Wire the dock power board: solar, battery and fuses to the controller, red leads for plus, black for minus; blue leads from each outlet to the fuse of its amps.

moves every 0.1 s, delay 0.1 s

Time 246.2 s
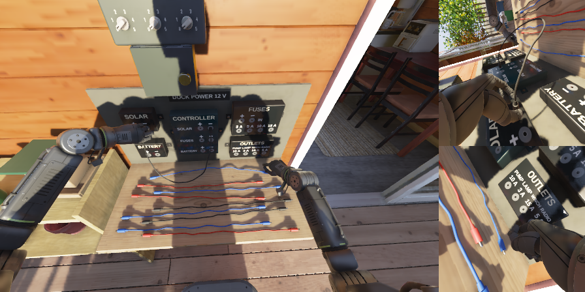C546 R561657358503595532455473585000t532570572i518588605m505536563r492533555l483533550e580626251 L432600362501544590400499501020t513478604i518443605m504447597r491466554l482467549e390599255

L501504491521494500500m500497504
L500503493517495500500m500497504
L500501495m500496503
Lm500496503
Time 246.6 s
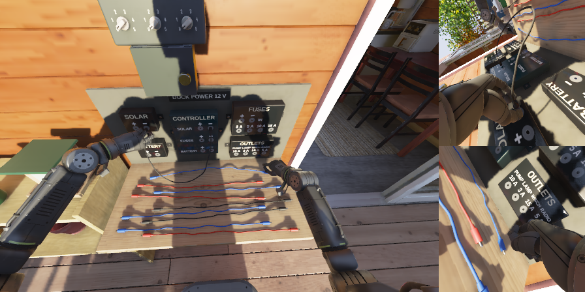C546 R561657358503595532455473585000t532570572i518588605m505536563r492533555l483533550e580626251 L432601360496527596400500496022t513478604i518443605m504444602r491466554l482467549e391603249

Lm500497503
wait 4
L501499499
L502499499
hold
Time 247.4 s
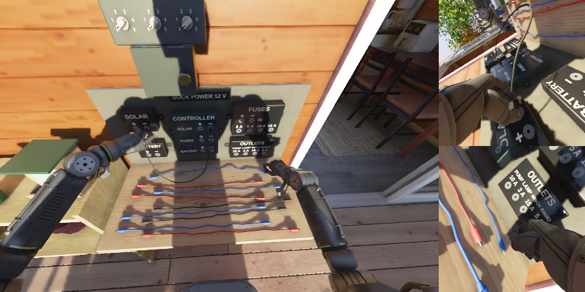C546 R561657358503595532455473585000t532570572i518588605m505536563r492533555l483533550e580626251 L432601360495524597400500495024t513478604i518443605m504440606r491466554l482467549e392604247

hold
hold
hold
Lt500487500i500507500m500508501
Lm500508500
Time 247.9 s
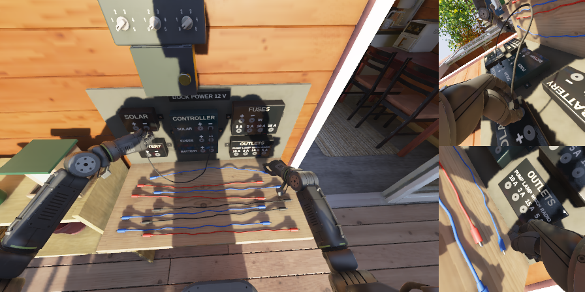C546 R561657358503595532455473585000t532570572i518588605m505536563r492533555l483533550e580626251 L432601360495524597400500495023t513478604i518443605m504440606r491466554l482467549e392604248

Lt501490500i500507500m500509499
Li500508499m500510498
Lm500508498
Lt500497499i500508498
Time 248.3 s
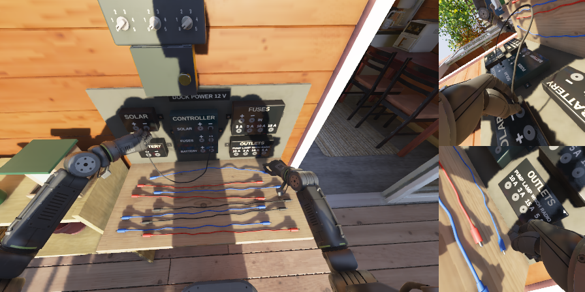C546 R561657358503595532455473585000t532570572i518588605m505536563r492533555l483533550e580626251 L432601360495524597400500495002t514468605i518453605m503453605r491466554l482467549e392604248

Lt500494498i499510497m500506498
Lt499492496i498511496m500508497
Lt499489495i498512495m501510496
Lt500486494m501510495
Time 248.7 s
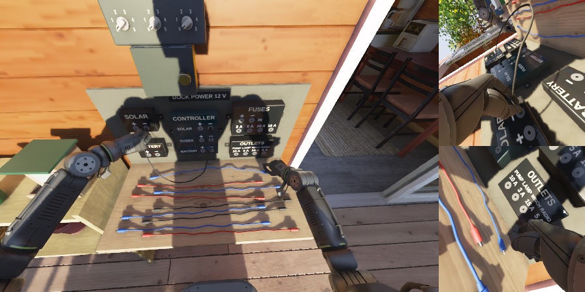C546 R561657358503595532455473585000t532570572i518588605m505536563r492533555l483533550e580626251 L432601360495524597400500495001t513469605i517456605m503456605r491466554l482467549e392604248

Lt500482493i500509495m501509494
hold
hold
hold
hold
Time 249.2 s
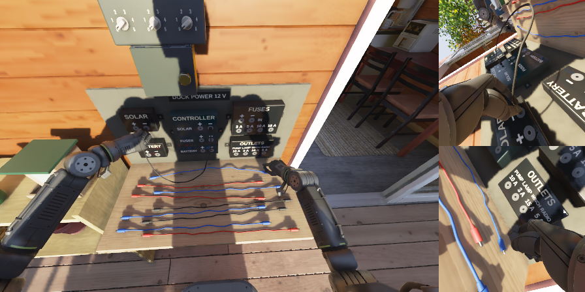C546 R561657358503595532455473585000t532570572i518588605m505536563r492533555l483533550e580626251 L432601360495524597400500495001t512469604i516456604m503456604r491466554l482467549e392604248

hold
hold
L499500499
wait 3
L500499502
L501499504
L501498506
L500498508
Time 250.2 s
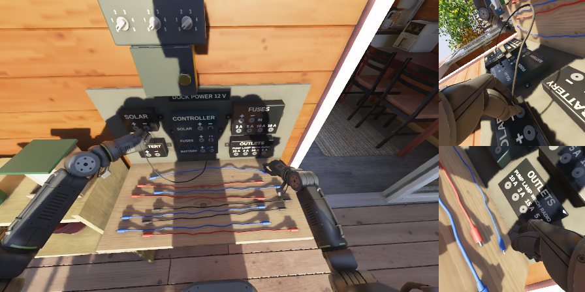C546 R561657358503595532455473585000t532570572i518588605m505536563r492533555l483533550e580626252 L432601360495524597400499495001t512469604i516456604m503456604r491466554l482467549e392604249

L500499508i502500500m501500500
Li502500501
Li502501501m502501501
Li500508498m501506499
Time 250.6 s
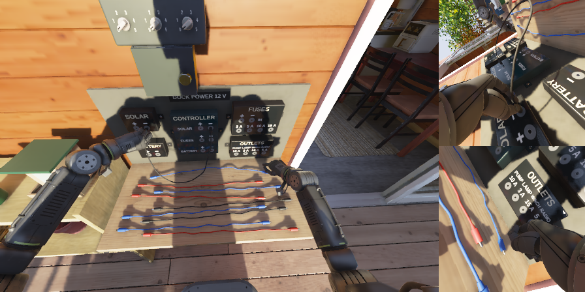C545 R561657359503595532455473585000t532570572i518588605m505536563r492533555l483533550e580626252 L432600362495524597400499495000t513465603i519452606m503453605r491466554l482467549e392604250

Li498512496m501511496
Lt499491496
hold
hold
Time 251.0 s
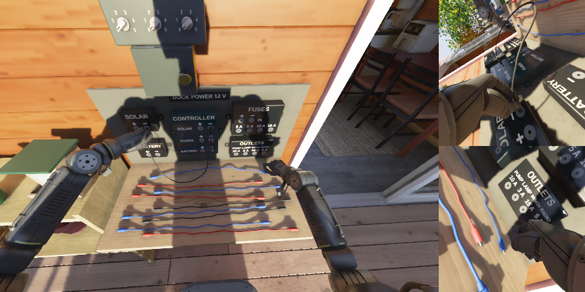C545 R561657359503595532455473585000t532570572i518588605m505536563r492533555l483533550e580626252 L432600362495524597400500495000t514462602i520450607m505451607r491466554l482467549e392604250

hold
L497499504
L495498504
L494497505
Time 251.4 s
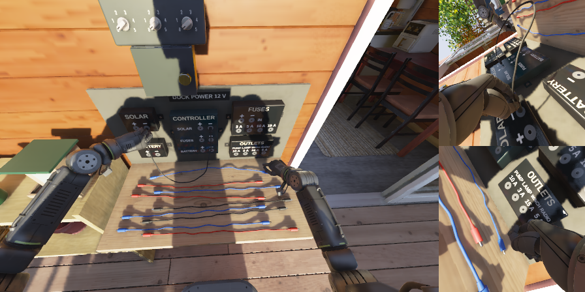C545 R561657359503595532455473585000t532570572i518588605m505536563r492533555l483533550e580626252 L432600362495524597400500495000t514462602i520451607m505452607r491466554l482467549e392604250

L495497507
L496497508
L496498510
Lt502490496
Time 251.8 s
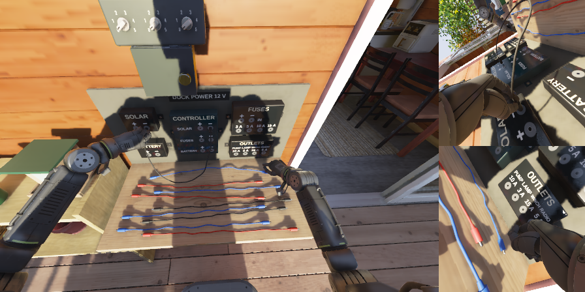C545 R561657359503595532455472585000t532570572i518588605m505536563r492533555l483533550e579626253 L431599362496525597400500496000t511463602i520451606m505452607r491466554l482467549e392604251

L498500508t502490496i498508498
L498501505i498507498
L499501502
L499501501m499509496
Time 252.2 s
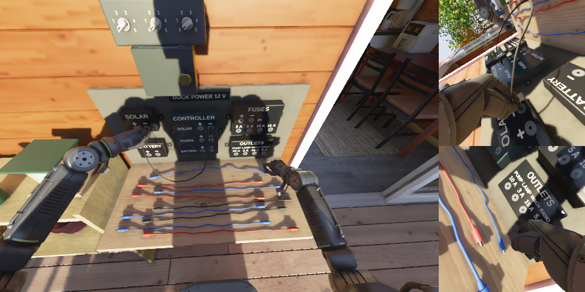C545 R561657359503595532455472585000t532570572i518588605m505536563r492533555l483533550e579626253 L431599363496525597400500496000t510463602i520453606m505454606r491466554l482467549e392604251

hold
hold
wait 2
L499500504
L499500506
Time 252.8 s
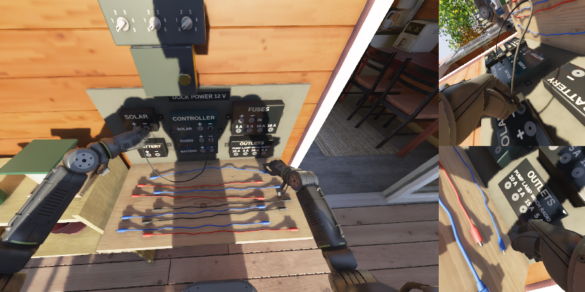C545 R561657358503595532455473585000t532570572i518588605m505536563r492533555l483533550e579626252 L431599362496525597400500496000t509463602i519453606m504455606r491466554l482467549e391604250

L499500509
L499500511
L498500512
hold
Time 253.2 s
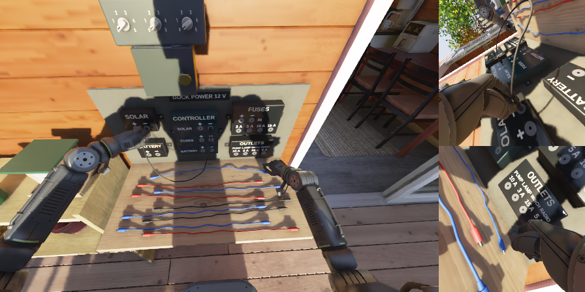C545 R561657359503595532455472585000t532570572i518588605m505536563r492533555l483533550e579626253 L431599363496525597400500496000t510463602i519453606m504456606r491466554l482467549e392604252

hold
L498501507
L498501503
L499501500
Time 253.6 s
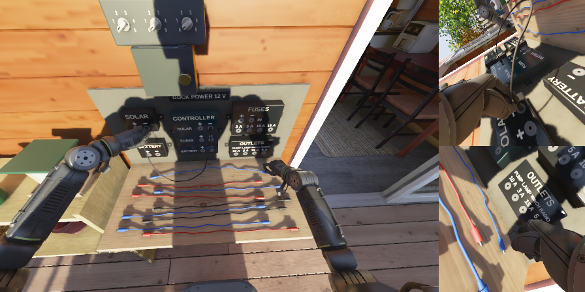C545 R561657359503595532455472585000t532570572i518588605m505536563r492533555l483533550e579626253 L431599363496525597400500496000t510462602i519452606m504456606r491466554l482467549e392604252

L499501499
hold
hold
L499501500
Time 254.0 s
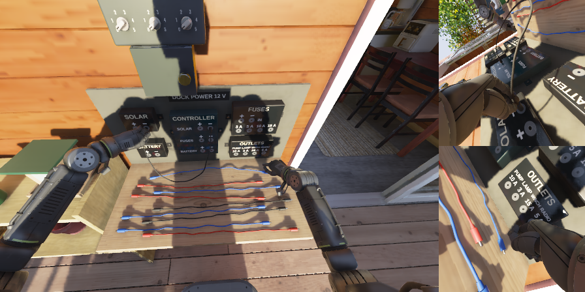C546 R561657358503595532455473585000t532570572i518588605m505536563r492533555l483533550e579626252 L431599362495524597400500495000t510462602i519452606m504456606r491466554l482467549e392604250

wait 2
R500499500499501499500t492469528i495496501 L499500500t502495498i499504499m500503498
R499499500499503497500t481452532i495490501 L500499498500499500500t500501500i500501500m500501500
R498499501499506494500t481457525i496489501 L501495495499496499500i500499500m500501500
R497499502498508492500i499489500 L501491490498491497500t500502500i500499500m500501500
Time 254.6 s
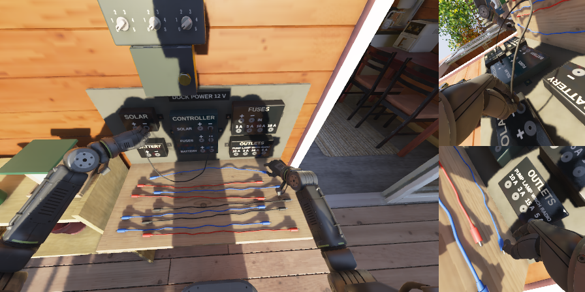C546 R561657358505595531456474586009t521537601i513581606m505536563r492533555l483533550e579626252 L431599362495524597400500495000t509463602i520451607m504455606r491466554l482467549e392604250

R496498502498509491500t495488502i500490500 L499489481496485495500t500502500i500498499
R495498502498510490500t499492500i500490499 L494492474495480494500t500503500i500497499m500502498
R494498502498510490500t500494500i500490500 L484505475494477493500t501510501i497492499m500512478r500500501l500500501
R494498503498510490500t500501500i500489500e479503509 L474520481494475492500t502511502i496494500m500512471
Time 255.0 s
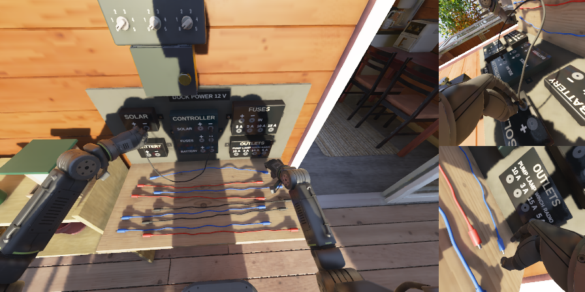C546 R560657359517594528462480590021t513519605i513567605m505536563r492533555l482533550e573627253 L430597356482529594402503480001t510466602i520448606m504457604r491466554l482467549e392605246

R494498504498510490500t500502500i500495500e486501511 L466533488494474492500i495497500m500506469
R495498505498510490500t500504500i500494500e493498513 L462541493493473492500t502504501i496501499m501500481r500501501
R494499505498510490500t500503499i500495499e496497514 L461545496493473493500m501497488
R495498505498510490500t501512497i502486497m500500498r500501498l500500498e498496516 L463548498493473493500t501502500
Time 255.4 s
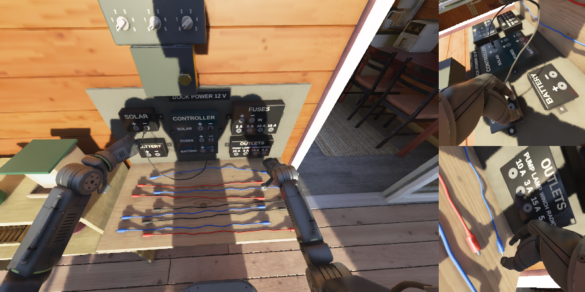C546 R559656360529593523470486594015t513520605i513559606m505536562r492533555l482533550e568628255 L420607353461538584411510455009t512476604i514443605m505466569r491466555l482467550e400614239

R495498504498510490500t500503499i500496499m500501500r500501500l500499500e498495517 L467551499493473493500i499500500m500499498
R495498504498510490500t500511497i501489497m500500498r500500499l500500499e493496516 L474554500493474493500m500500499
R495498504498510489500t499495502i499506502m500500501r500500501l500500501e482498515 L484557502492474492500m500500499
R495499504498511489500 L494559503492474492500e566524513
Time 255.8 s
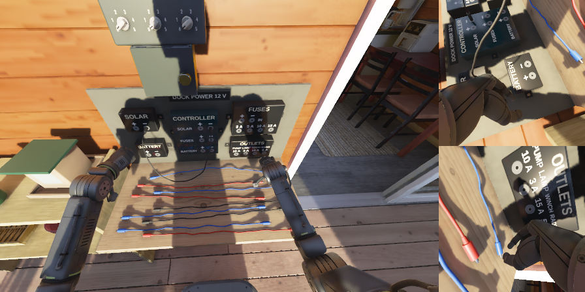C546 R558656361541590518478491597000t513529602i514548603m505536561r492534554l482533549e567627260 L409622352444547568428512432011t513478604i513443605m505465565r491466555l482467550e413623237

R494499504498510490500i499508502r500500501 L505560505492474492500e563519516
R494499504498510490500 L515559506492474493500m500499499e558513518
R494498504498510490500t500499500 L525555508493474493500e555507522
R495498504497510490500 L532549509493474493500e554503525
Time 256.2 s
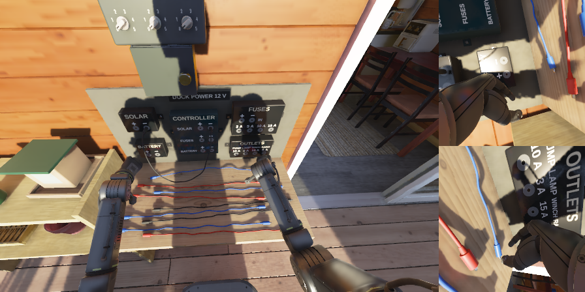C546 R556656363552585511488495599011t512523605i513556606m505536562r492534555l482533550e561627264 L409641353432557546450510414012t513478604i513443605m505464564r491466555l482467550e431629240

R495499504498510490500 L538537510493474492500m500499499e551499529
R496499504498510490500 L539527510493475492500e543495532
R496499503498510490500 L537516509493475492500e532492534
R497499502498510490500 L530509508493475493500e520490535
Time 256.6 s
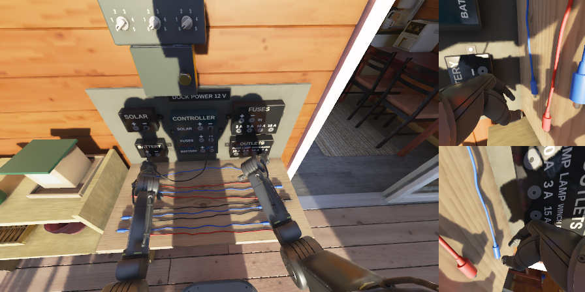C546 R555655364561579502498498600012t512522605i513556606m505536562r492534555l482533550e555625268 L419653355428566523475506403012t513478604i513443605m505463563r491466555l482467550e447630248

R497499501498509491500 L522503506494478494500e509490532
R498499501498507493500 L514500504495482496500e501491527
R499499500499505495500 L507499502497488497500e498493518
L503499500
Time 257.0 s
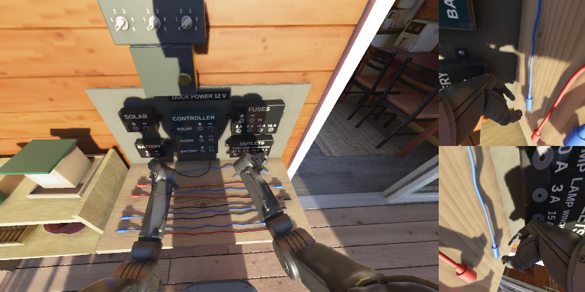C546 R554655364568573494508500600012t512522605i513556606m505536562r492534555l482533550e550622273 L426655356430571501499500400012t513478604i513443605m505463562r491466555l482467550e451627258

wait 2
R500500499
hold
R500501499 L500500500
R500506498 L500506499e493500501
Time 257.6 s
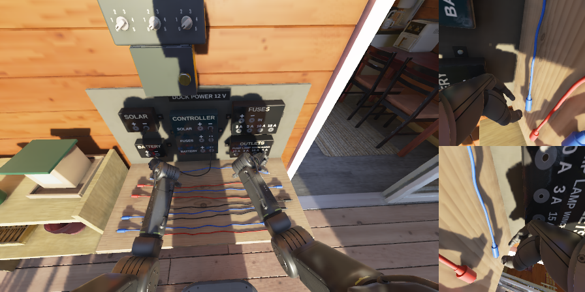C546 R555655364569572494509500600012t512522605i513556606m505536562r492534555l482533550e550622273 L426655356430572499502500400012t513478604i513443605m505463562r491466555l482467550e451626259

R501512497500499500500 L500512499e487500501
R501516497 L500516499e484500501
R501517498 L500517499e485499501
R501515498 L500515499e488499502
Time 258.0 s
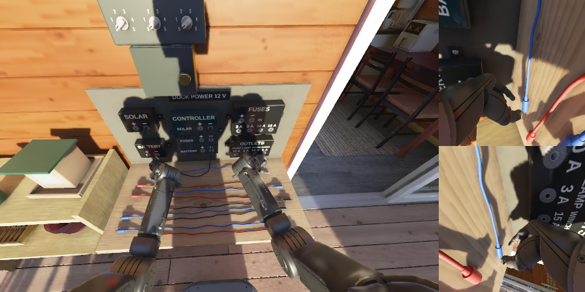C546 R555658364569572494509500600012t512522605i513556606m505536562r492534555l482533550e550622273 L426658356430572499502500400012t513478604i513443605m505463562r491466555l482467550e448626259

R500512499 L500512499e490499502
R500508499 L500508499e493499501
hold
hold
